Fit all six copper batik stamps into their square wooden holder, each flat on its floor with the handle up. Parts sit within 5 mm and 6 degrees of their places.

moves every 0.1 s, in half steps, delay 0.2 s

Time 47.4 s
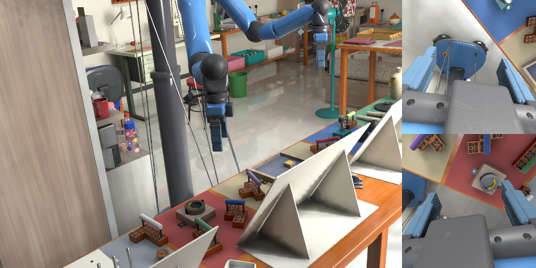C522 R502628540500600500480500402094e493585617 L616611692500600500481500402094e555578737

hold
B501497495
B503488482
B506477465
B507467451
B508461441
B509458437
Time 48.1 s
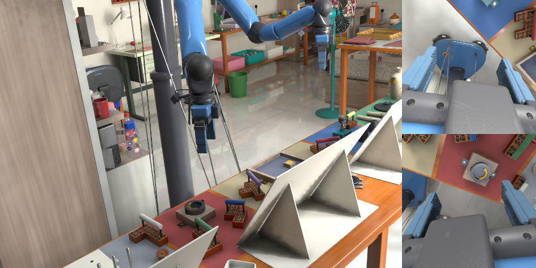C522 R485627530500600499471499404094e482585607 L613611671500600499471499404094e557578720

L495498496 B509460439
B507466447
B505475460
B504485476
B503494489
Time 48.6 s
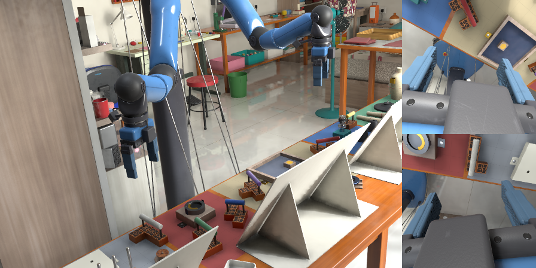C522 R442629510500600501451501413094e457585588 L597612620500600501451501413094e553578683

B505493486
B511483471
B517473455
B520466444
B521462438
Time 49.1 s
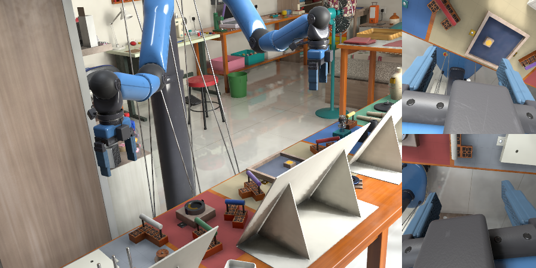C522 R425626508499600499443499418094e446585581 L591611602499600499443499418094e552578666

B521462438
B519467444
B516474455
B510484470
B504493486
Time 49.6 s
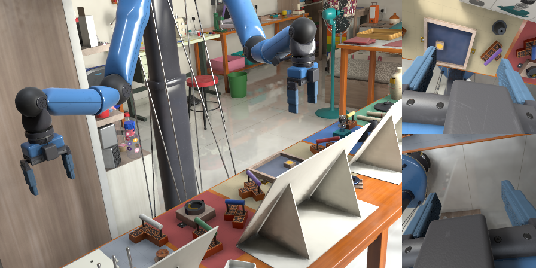C522 R383629498500600501426501432094e421585568 L564612554500600501426501432094e543578627

hold
hold
hold
hold
hold
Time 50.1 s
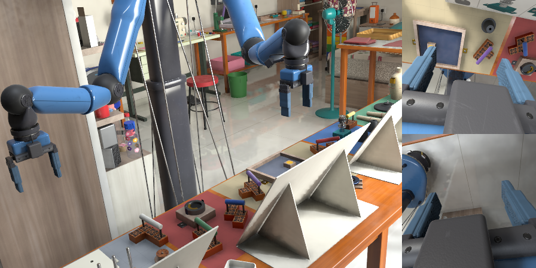C522 R379628500500600500425500434094e418585567 L562611551500600500425500434094e541578624

hold
hold
hold
R501496503
R504500502500500500462 L499502502500500500462
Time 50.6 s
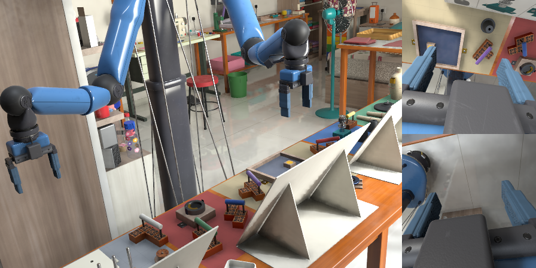C522 R379628499500600500425500434094e418585567 L562611551500600500425500434094e541578624

R523512502 L483522503500506500500
R550524506 L462546506500512500500
R576534511500498500500 L447568510500518500500
R595540513 L436582514500522500500
R602544514500498500500 L432590517500524500500
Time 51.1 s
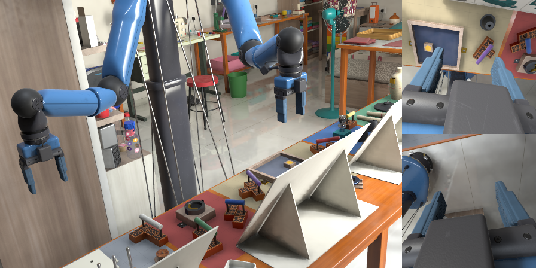C522 R389633501500600500425500434063e424589571 L554621552500600500419500441060e537582628

R602544514500498500500 L431590516500524500500
R602544514500498500500 L430590514500524500500
R602544514501496498500 L432590514499524502500
R600544513 L436590514497522501500
R600544513 L443590513498520499500
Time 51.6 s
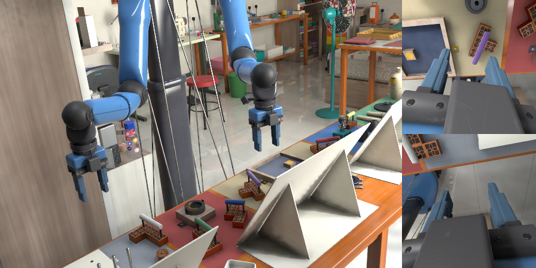C522 R418645504499600500427500432056e437595581 L535647557500600501408500461056e529588636

R600544513498498499500 L461574508500514500500
R595542513 L480554504
R576532511 L495528502499502502500
R552522507501498498500
R527512504 L500500500
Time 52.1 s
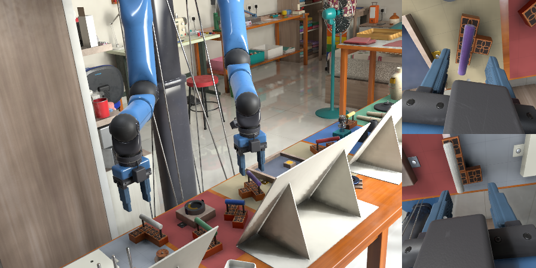C522 R444657507499600500428499431056e444597588 L526664559500600501404500471056e525588636

hold
hold
hold
hold
L505518504500498500484
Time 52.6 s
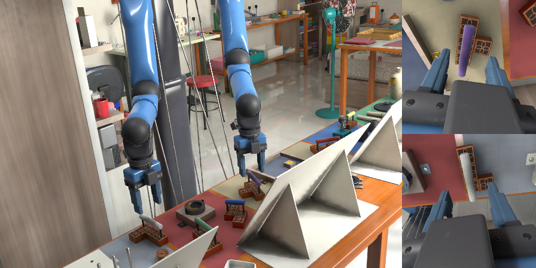C522 R447658508500600500428500430056e444597588 L526664559500600500404500471056e525588637

L509538509
L506540507
L501532503
L500518500
hold
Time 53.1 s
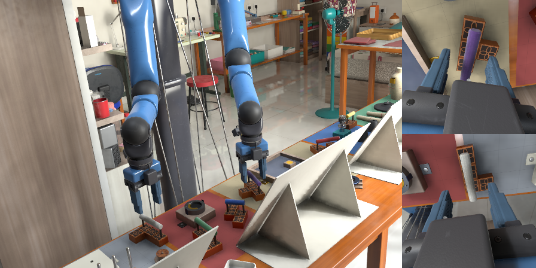C522 R447658508500600500428500430056e444597588 L527673560500600500404500471045e526588635

hold
L501500503500500500460
hold
L500500500
hold
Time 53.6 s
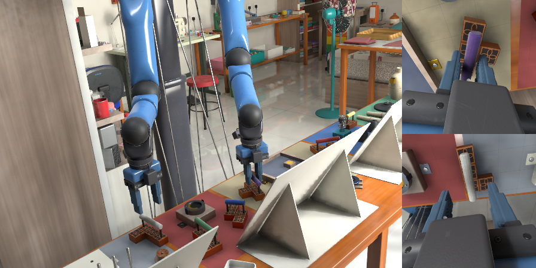C522 R447658508500600500428500430056e444597588 L527673560500600500404500471019e526588635

hold
hold
R502524501 L500466500
R502544501 L499432502500496500500
R499530502 L504408511500482500500
L508402526500464500500
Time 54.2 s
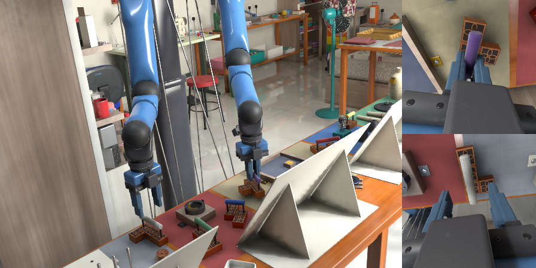C522 R447663508500600501428501430056e444597587 L527666560500600500405500469015e526589638

R499500502 L512426541500444500500
L516456551500426500500
L518476557500418500500
L519488558502418501500
L519496558502420501500
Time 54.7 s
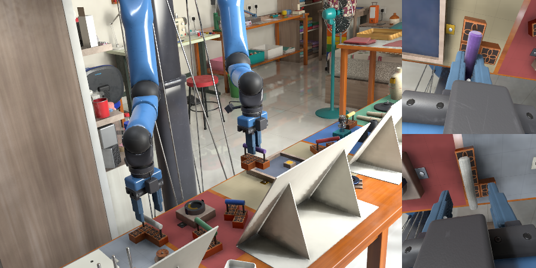C522 R447665508500600500428500430056e444597587 L531649571500600499437500423015e526595651

L518498557500420500500
L516498556500418500500
L516500556500418500500
L519502555500420500500
L519508555500420500500
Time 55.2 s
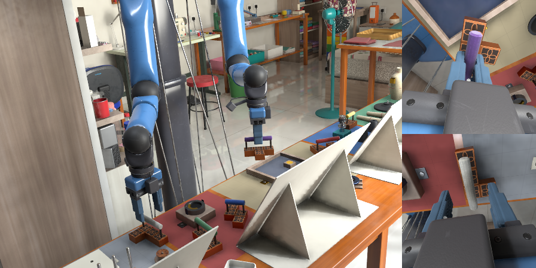C522 R447665508500600500428500430056e444597587 L536649587500600500511500401015e527599666

L516522551500424500500
L514536546500432500500
L509546528502460501500
L502548510
L500528500
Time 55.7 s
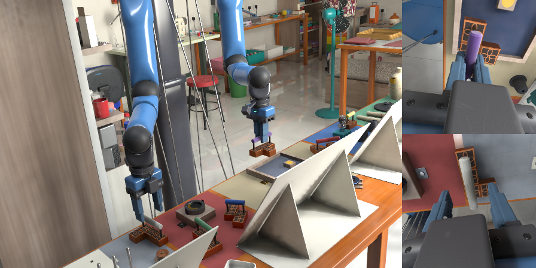C522 R447664508500600500428500430056e444597587 L540657600499600500567500426015e525600678

hold
L500498500
hold
hold
hold
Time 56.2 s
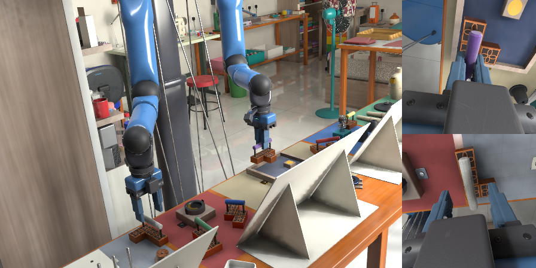C522 R447665508500600500428500430056e444597587 L540661600499600500567501426015e525600678

R500520500500500500484 L504500506
R499538497 L506504511501502498500
R499540497 L505520509
R500532500 L502534501
R500516500498500499460 L500532500
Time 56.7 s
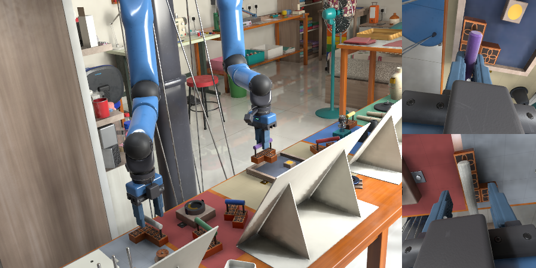C522 R447671508500600501428501430046e444597586 L541663601500600500567500425015e525600679

R500504500498500499460 L500524500
L500512500
hold
L499498502
hold
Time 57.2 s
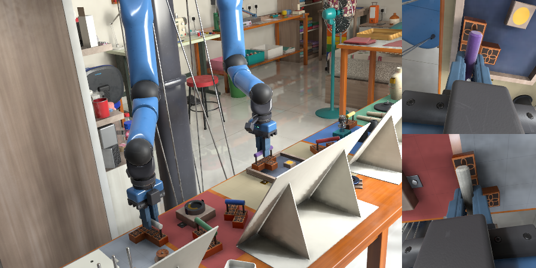C522 R447673508500600500428500430015e444597586 L541669601500600501567500425015e525600679

hold
hold
R499466502 L497506501
R501432503 L496512500
R515408511 L497510501
R531402528 L499506502497502501510
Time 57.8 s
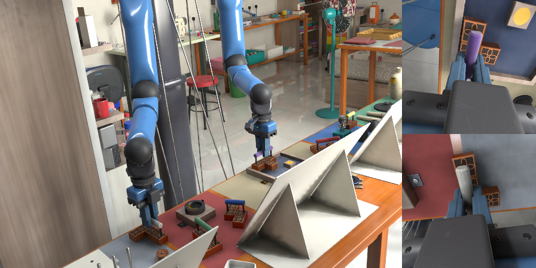C522 R447668508501600500428500430015e444597587 L541670601500600501567501425015e525600679

R556424550 L499502502497502501504
R578456569502502501500 L499502502500500500500
R589478579 L499502502
R591490580
R590496582
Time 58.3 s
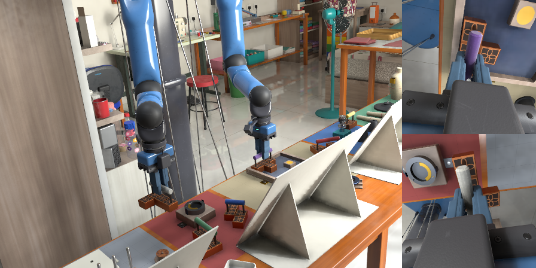C522 R459650518500600500428500431015e446599597 L541671601500600500566500425015e525600679

R592500582 L500492500
R592500582501502498500 L501464503
R590500582 L509438509500500500537
R592498582 L540440532
R592498582 L574454559
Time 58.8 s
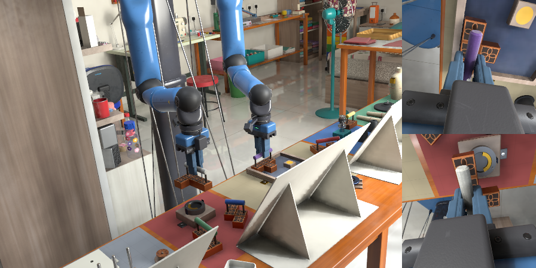C522 R487649542500600500427500432015e444600610 L541666602500600500566500425019e525600680

R592500582 L592472574
R592500582501502498500 L597486576
R592500582 L597492576501498498500
R593498581 L596494578
R593498581 L596496578
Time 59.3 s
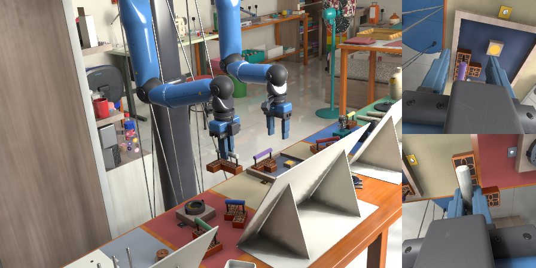C522 R512649565500600499426500432015e447600609 L563657618499600499566500425056e521600687

R593498581 L599496577
R592498582500502500500 L599496577
R594498583 L598496579
R594500582 L598496579503498499500
R593500581 L599496577
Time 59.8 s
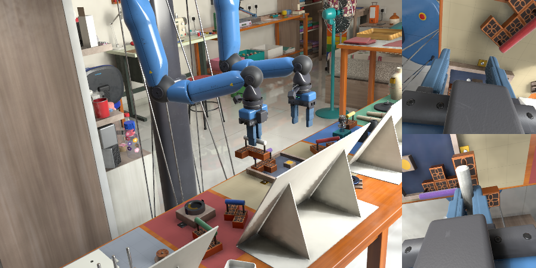C522 R537649587500600499426499433015e462598606 L590656639499600499567500426056e524600682

R590500582503502499500 L599496577
R585504577 L596496578
R567508560 L596494578
R545510541 L598494579
R523506522 L596498578
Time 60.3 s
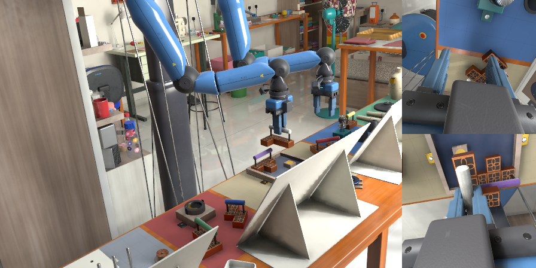C522 R562650608500600500425500434015e483591610 L617655660499600500568500426056e541599678

L595502575501498498500
L592514574
L583530567
L556542546
L527544523
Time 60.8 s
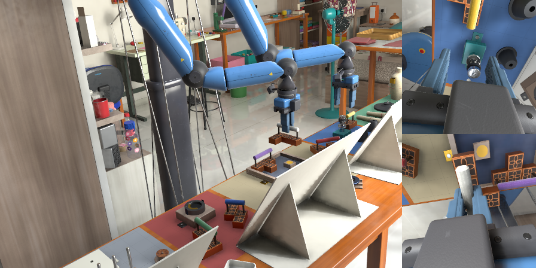C522 R566652612500600500425500434015e486590611 L643657680499600500568500427056e566590682

L509528509
hold
hold
hold
R501522498 L498520508500500500484
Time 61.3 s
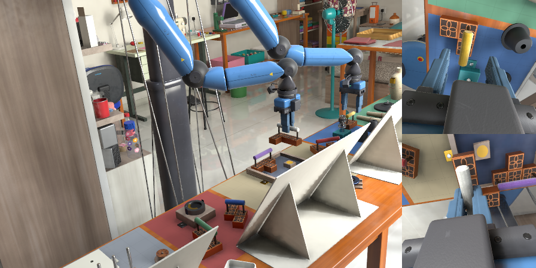C522 R566652612500600500425500434015e486590611 L649664685500600500568500427056e571588683

R503546499500502500500 L498540514
R503554499 L499542511
R500550500 L500534504
R498540499 L499518502500500500460
R498526499 L497504501500500500460
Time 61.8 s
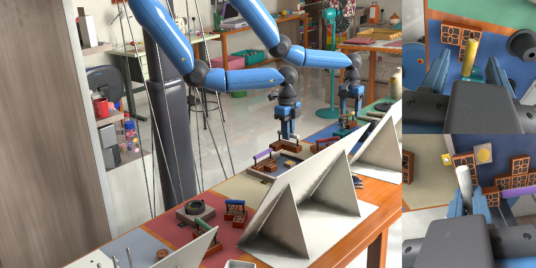C522 R566662612500600500425500434015e488589611 L648672687500600500568500427045e574586684

R498510499
hold
L500500500
hold
hold
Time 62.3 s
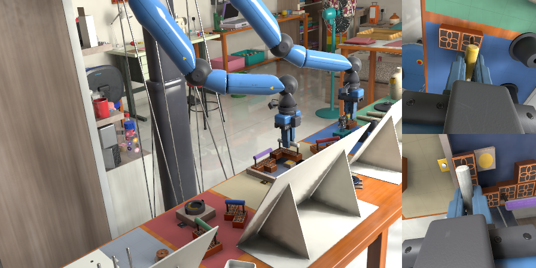C522 R566667611500600500425500434015e488589611 L648674687500600500568500427015e574586684

R498500504 L500474500
L500446500
R496504503 L498422499
R497512501 L495406496
R499514502 L488402483
R499512502 L478410468
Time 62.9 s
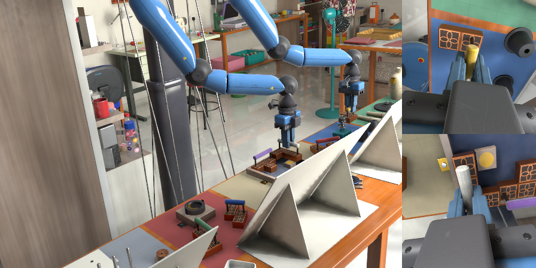C522 R566668612500600500425500434015e488589611 L648663687500600500568500427015e570588684

R499510502 L465428448
R499508502500498500510 L452448432
R500502500500498500504 L446472422
R500502500500500500500 L443490418
L441502418
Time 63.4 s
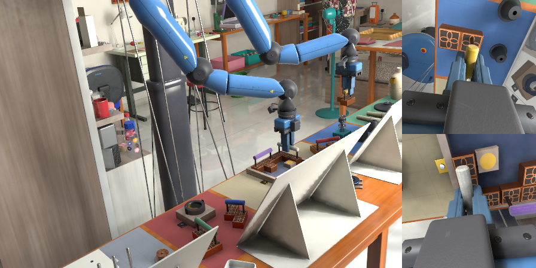C522 R566671612500600500425500434015e490588611 L641642676500600500568500427015e561593680

L441506418500502500500
L443508418
R497492501 L441508418
R496464498 L441508418
R490438489500500500537 L441508418
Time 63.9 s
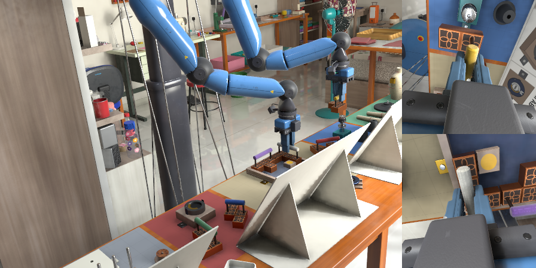C522 R566672612500600500425500434019e490588611 L623642651500600501568500426015e547597674

R468442454500502500500 L441508418
R446460417 L441508418499502502500
R432478400500502500500 L442508416
R427490396500504500500 L442508416
R427498396499504502500 L443508418
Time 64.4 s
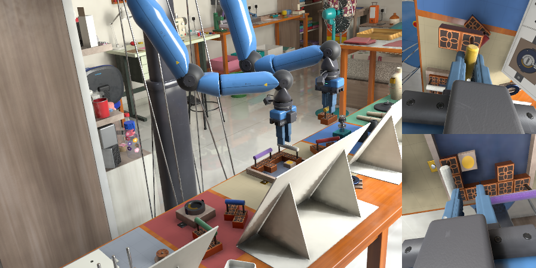C522 R558659600501600500424501435038e476594607 L606645628500600501567501426015e540598671

R429500396499504502500 L443508418
R430500395 L443508418
R430500395499502502500 L445508419
R427502396499504502500 L445512424497502501500
R427502396 L450514428
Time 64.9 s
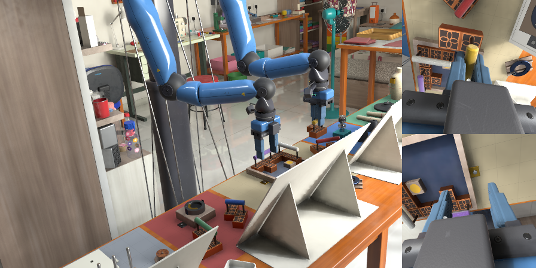C522 R538658571501600500422501437056e463598602 L590647605500600501567501426015e539598664

R427500396497502501500 L462514445
R430500395497504501500 L476514467500500500500
R430500395 L489508486
R429500396499504502500 L497502496
R429500396
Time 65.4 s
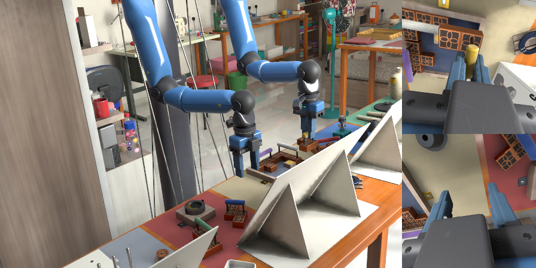C522 R518658542500600500420501440056e459598595 L579652590500600500566500425015e538596659

R430500395498502499500
R428502394498504499500
R427502396499504502500
R429506396
R433514403499502502500
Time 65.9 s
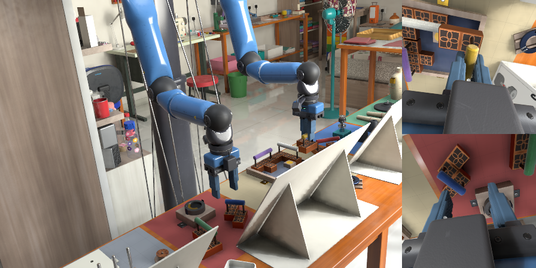C522 R499659514501600500418501442056e459594581 L579652590499600500566500425015e538596659

R452524429
R472530461497502501500
R486520482
hold
hold
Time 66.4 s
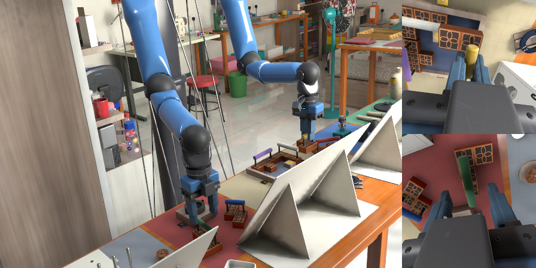C522 R485664495500600500417500444056e459589568 L579652590499600500566500425015e538596659

hold
R506520505500500500484 L499522497
R511540510 L497546496
R508542506500498500500 L496554498
R504532502 L498550499
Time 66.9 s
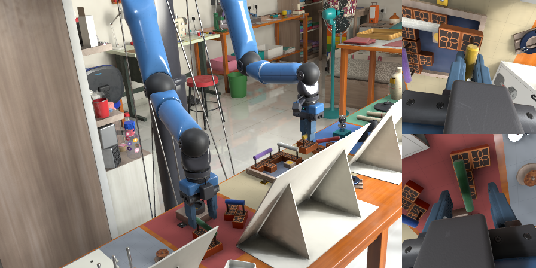C522 R486668496500600500417500444056e460588568 L579656590499600500566501425015e539596658

R500518500500500500460 L500540500
R499506502500500500460 L500526500
hold
L499500502
hold
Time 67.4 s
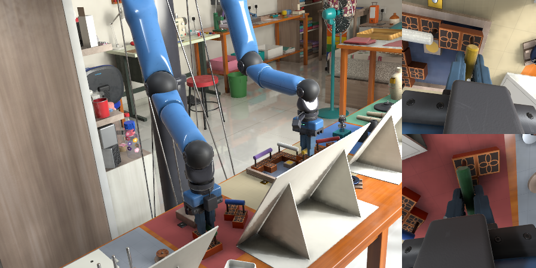C522 R487674496500600500418500443016e461587566 L579667590499600500566501425015e539596658

L500498500
hold
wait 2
R498498499
hold
hold
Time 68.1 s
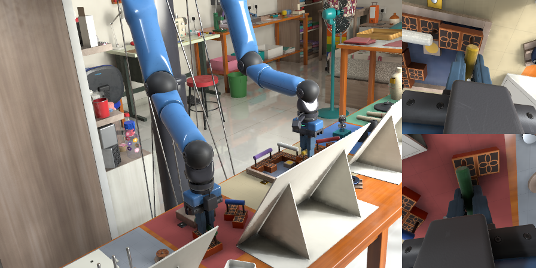C522 R487674496500600500418500443015e461587566 L579667590499600500566500425015e539596658

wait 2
R499492502 L497500501
R499466502 L497506501
R501438503500502500500 L499512502
R512414512500506500500 L504514502
R525404527500512500500 L505514503
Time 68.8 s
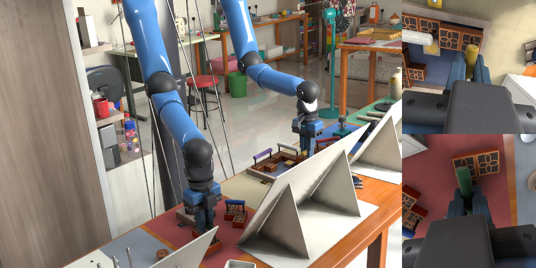C522 R487671496500600500418500443015e460588567 L579668590499600500566500425015e539596658

R547424551500526500500 L504510502
R566454571500536500500 L502508501500500500510
R575476581500540500500 L502504501500500500504
R577488585501544498500
R582496585501544498500
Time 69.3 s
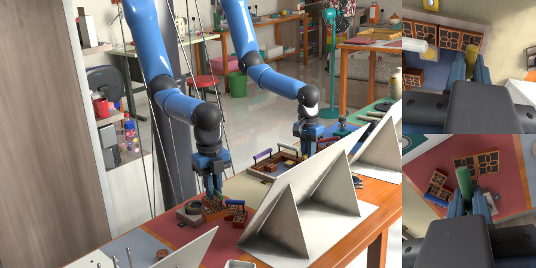C522 R499650508500600499407499463015e461593580 L579672590499600500566501425015e540596657

R582500585503544499500
R580500584503544499500
R579500586500544500500 L499494502
R579498586500542500500 L499466502
R579498586501542498500 L505438509500504500537
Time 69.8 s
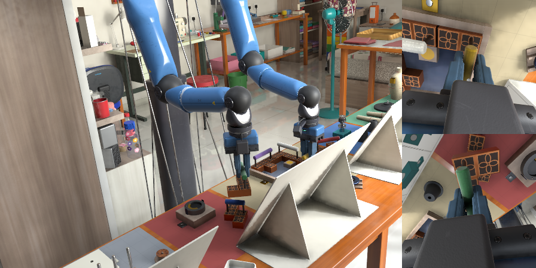C522 R521649531500600500400500505015e466595589 L580672590499600500566501425019e540596657

R579498586501544498500 L531438539500518500500
R579498586501544498500 L557454571500530500500
R579498586500544500500 L570474590500538500500
R579500586500542500500 L575492595500542500500
R578502583501542498500 L575506595501540498500
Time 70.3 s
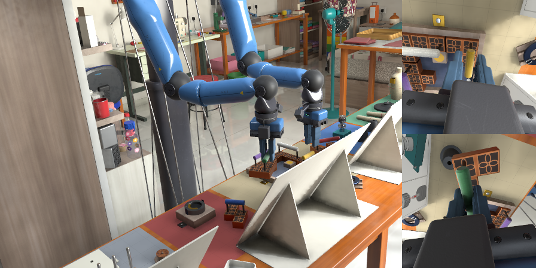C522 R543649555500600500411500545015e475593594 L588658600500600499553500415036e539598664

R573504576501540498500 L571514588503538499500
R556508559501530498500 L550526563503528499500
R537512539500520500500 L528532535501516498500
R516508518500510500500 L510522516
hold
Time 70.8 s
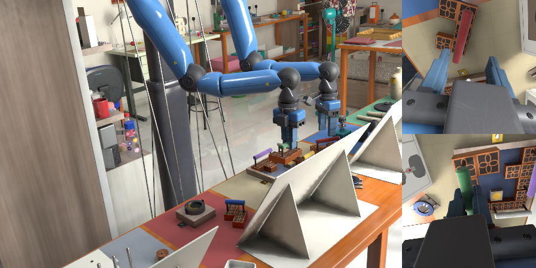C522 R562652575500600500432500573015e486589598 L606663622500600500524500403056e542598669

hold
hold
hold
hold
R501522503500502500500 L501520507500504500484
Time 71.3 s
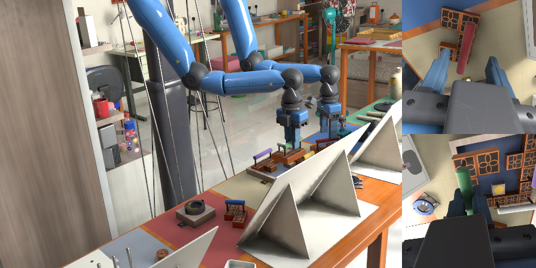C522 R563652576501600500434500575015e486589598 L606664623500600500522500402056e542598669

R499546502 L499540511500506500500
R499554502 L500542509500504500500
R500550500 L500534504500502500500
R500538500 L500520500500500500460
R500524500 L500506500500500500460
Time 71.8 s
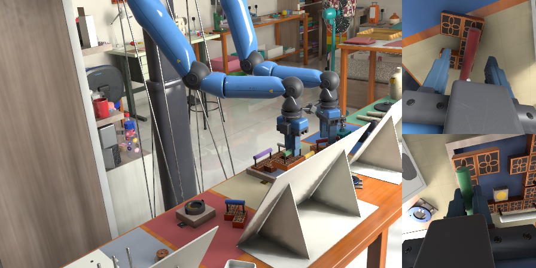C522 R563662576500600500434500575015e488588598 L607672624500600500519500402040e542598669

R500510500 L500498500
hold
hold
R497498501
hold
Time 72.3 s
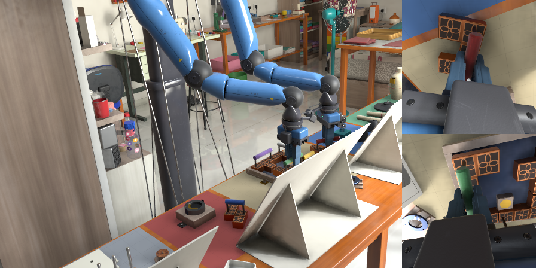C522 R564667576501600500434500575015e489587597 L607674624500600500519500402015e543598669

hold
R500498500 L500496500
L498494499
hold
hold
hold
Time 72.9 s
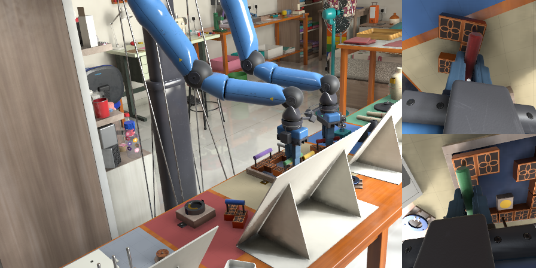C522 R563668576501600500434500575015e489587597 L606674624500600500519500402015e542598669

hold
R501500503
R501506503
R500510500
R499514497
R501514494
R500510496
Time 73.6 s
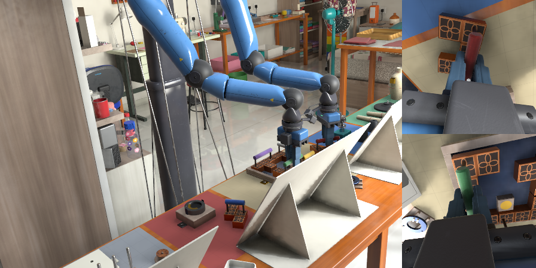C522 R564670576500600500434500575015e490586597 L606674624500600500519500402015e542598669

R498506499500500500510
R500502500500500500504
hold
hold
hold
